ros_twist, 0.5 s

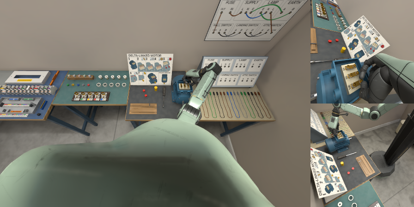R 737 -58 190, -2 -3 -100, 56 83 -4, 0, tips 16 45 129, 30 66 131, 8 53 87, -14 50 77. Base. Camera 92 20 914, 46 15 -88, 31 -95 0

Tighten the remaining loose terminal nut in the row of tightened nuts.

twist: {linear: {x: 0.000, y: 0.000, z: 0.000}, angular: {x: 0.00, y: 0.00, z: 0.00}}
gripper: {position: 0.000}
thumb: {thumb_x: 0.008, thumb_y: -0.014, thumb_z: 0.002}
index: {index_x: -0.006, index_y: 0.010, index_z: 0.005}
middle: {middle_x: 0.000, middle_y: 0.000, middle_z: 0.000}
ring: {ring_x: 0.000, ring_y: 0.000, ring_z: 0.000}
cmd_vel: {linear: {x: 0.000, y: 0.000}, angular: {z: 0.000}}
